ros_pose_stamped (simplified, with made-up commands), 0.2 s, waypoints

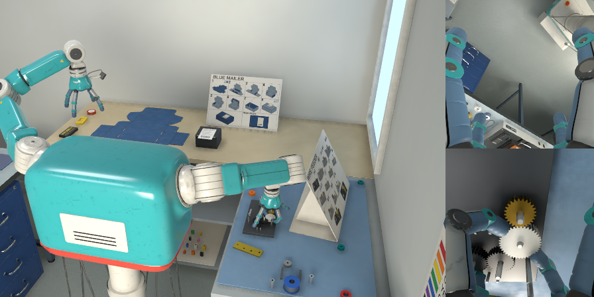R 483 -413 31, 0 0 -100, -69 -73 0, 33, tips 0 -23 111, 94 0 111, 0 24 110, -80 0 121. L 416 308 486, 0 0 -100, 0 -100 0, 126, tips 0 73 123, 73 0 123, 0 -73 123, -73 0 123. Base. Camera -959 -560 1175, 85 20 -49, 23 -97 0
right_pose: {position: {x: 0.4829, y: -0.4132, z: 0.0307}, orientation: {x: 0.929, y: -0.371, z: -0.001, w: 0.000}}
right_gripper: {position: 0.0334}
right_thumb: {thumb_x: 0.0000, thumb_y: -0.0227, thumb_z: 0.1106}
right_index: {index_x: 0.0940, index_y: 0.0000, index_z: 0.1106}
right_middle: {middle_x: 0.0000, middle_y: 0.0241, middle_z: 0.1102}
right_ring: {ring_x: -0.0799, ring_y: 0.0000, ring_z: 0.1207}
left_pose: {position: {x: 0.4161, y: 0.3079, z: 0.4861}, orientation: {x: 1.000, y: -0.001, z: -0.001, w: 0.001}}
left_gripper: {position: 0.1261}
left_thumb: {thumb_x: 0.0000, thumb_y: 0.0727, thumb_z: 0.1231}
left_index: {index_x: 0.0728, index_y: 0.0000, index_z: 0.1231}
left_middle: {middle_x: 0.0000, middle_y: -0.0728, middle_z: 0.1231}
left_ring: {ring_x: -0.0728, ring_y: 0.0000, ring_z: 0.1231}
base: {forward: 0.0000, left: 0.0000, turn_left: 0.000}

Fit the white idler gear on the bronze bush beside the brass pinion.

right_pose: {position: {x: 0.4828, y: -0.4137, z: 0.0303}, orientation: {x: 0.929, y: -0.371, z: -0.001, w: 0.000}}
right_gripper: {position: 0.0187}
right_thumb: {thumb_x: 0.0000, thumb_y: -0.0192, thumb_z: 0.1086}
right_index: {index_x: 0.0952, index_y: 0.0000, index_z: 0.1096}
right_middle: {middle_x: 0.0000, middle_y: 0.0191, middle_z: 0.1082}
right_ring: {ring_x: -0.0814, ring_y: 0.0000, ring_z: 0.1202}
left_pose: {position: {x: 0.4163, y: 0.3076, z: 0.4861}, orientation: {x: 1.000, y: -0.001, z: -0.001, w: 0.001}}
